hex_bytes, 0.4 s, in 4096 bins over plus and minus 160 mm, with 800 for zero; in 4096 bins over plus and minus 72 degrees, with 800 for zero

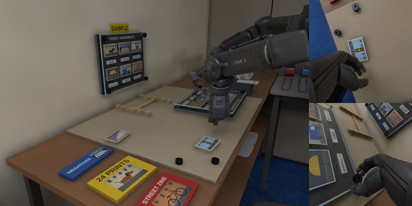R 263 332 1279, 2 100 0, -99 2 -13, 32, tips 13 17 104, 20 61 105, 5 61 105, -8 34 53, -18 33 48. L 192 293 721, 12 61 79, 4 -79 61, 14, tips 13 -26 104, 20 -52 105, 6 -53 106, -8 -34 55, -18 -33 50. Base. Camera 394, -1 32 95, 100 2 0

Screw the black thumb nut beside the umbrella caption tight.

7F680A7FD8007FA3E7ABC7FD8348007F37F28008017EF8018017F382B80C801823800800800800800800D34800800800800800800800800800800800800800800800800800800
